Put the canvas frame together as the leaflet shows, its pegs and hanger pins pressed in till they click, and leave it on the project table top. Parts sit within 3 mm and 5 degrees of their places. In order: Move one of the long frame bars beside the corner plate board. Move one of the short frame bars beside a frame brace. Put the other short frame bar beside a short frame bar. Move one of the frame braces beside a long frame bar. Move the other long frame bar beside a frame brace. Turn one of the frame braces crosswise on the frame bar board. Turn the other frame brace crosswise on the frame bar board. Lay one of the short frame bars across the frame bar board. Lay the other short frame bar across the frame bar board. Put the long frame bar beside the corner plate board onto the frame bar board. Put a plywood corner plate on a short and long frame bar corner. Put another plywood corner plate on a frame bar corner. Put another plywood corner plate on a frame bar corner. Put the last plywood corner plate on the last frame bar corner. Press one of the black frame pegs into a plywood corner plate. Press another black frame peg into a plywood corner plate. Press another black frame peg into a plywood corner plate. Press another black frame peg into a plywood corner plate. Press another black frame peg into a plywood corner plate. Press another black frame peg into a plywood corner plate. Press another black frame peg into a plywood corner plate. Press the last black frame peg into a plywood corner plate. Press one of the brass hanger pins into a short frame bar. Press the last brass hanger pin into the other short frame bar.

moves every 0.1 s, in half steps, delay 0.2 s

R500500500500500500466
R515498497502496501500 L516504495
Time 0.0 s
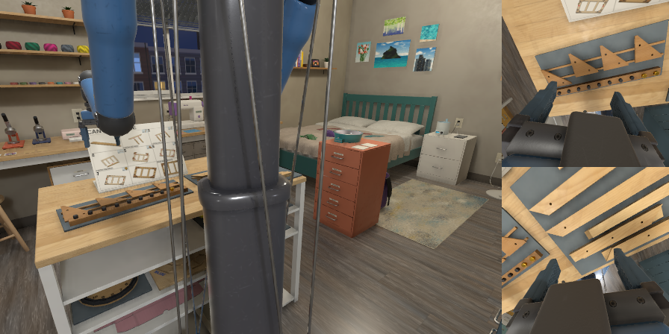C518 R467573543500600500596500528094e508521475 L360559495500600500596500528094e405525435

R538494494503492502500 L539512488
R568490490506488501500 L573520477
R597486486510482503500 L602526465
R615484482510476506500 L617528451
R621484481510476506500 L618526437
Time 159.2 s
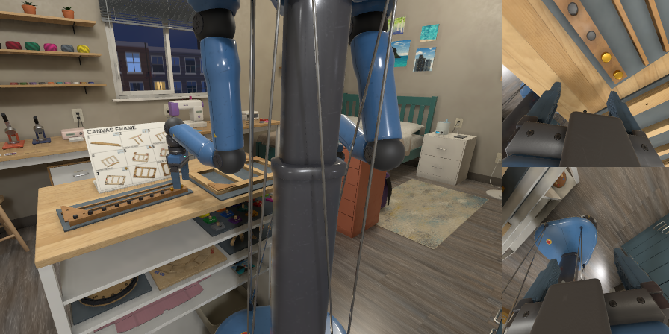C518 R576593499500600500599500510093e589547421 L426600499501600506514494599081e483556441

L383498446
L382498448502500501500
L382498448503500502500
L382498448504500500500
L383498446
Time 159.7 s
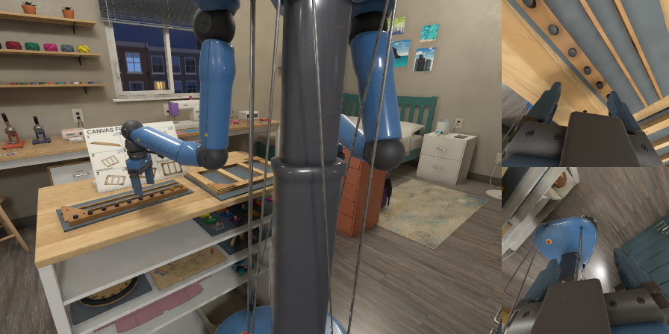C518 R576593499500600500599500510093e589547421 L397600487502600510514490599081e469556452

L383498446502498501500
L382496448504498500500
L382496448504500500500
L387496448503500502500
L396498453503500502500
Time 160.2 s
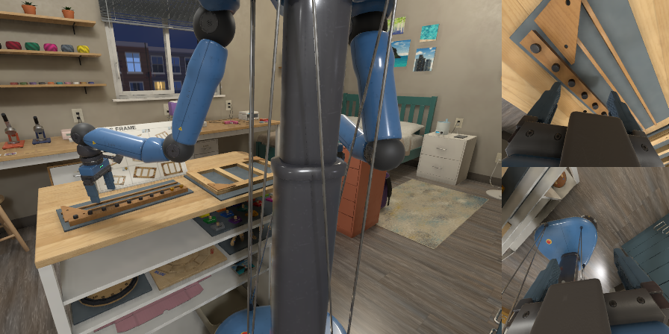C518 R576593499500600500599500510093e589547421 L365600472503599514513486598081e442550454

L421498465
L446496477502500501500
L474498490
L492498498
hold
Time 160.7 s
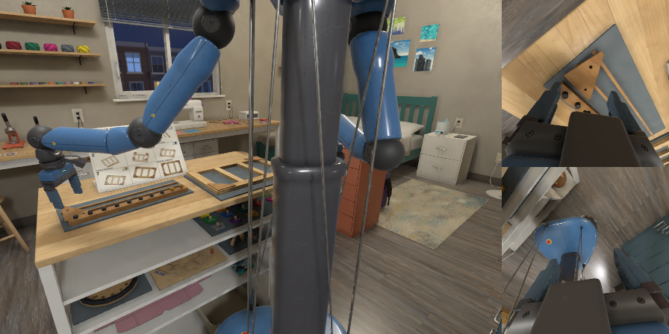C518 R575593499500600500599500510093e589547421 L340599461503598517513482598081e419537450

hold
L500518500
L500538500498498499500
L501552498
L501558498499500502500
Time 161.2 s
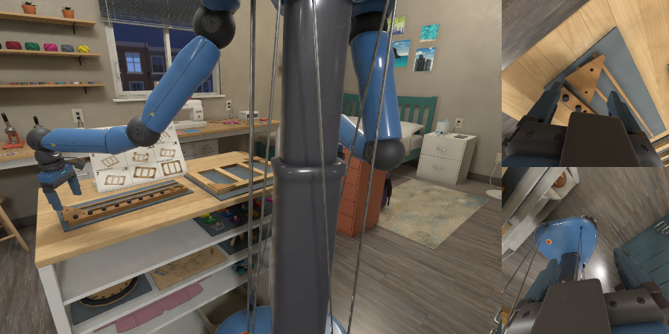C518 R576593499500600500599500510093e589547421 L340602461502598517513483598081e418536450

L500548500499500502500
L500530500
L500514500
L500504500
hold
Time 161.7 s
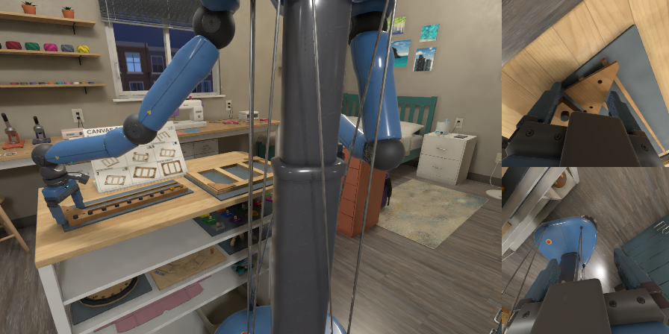C518 R575593499500600500599500510093e589547421 L340614461502599516513484598081e416535450

L502500501500500500460
L502500501500500500460
L500500500500500500460
hold
L500498500500500500460
L500498500500500500490
L500500500500500500490
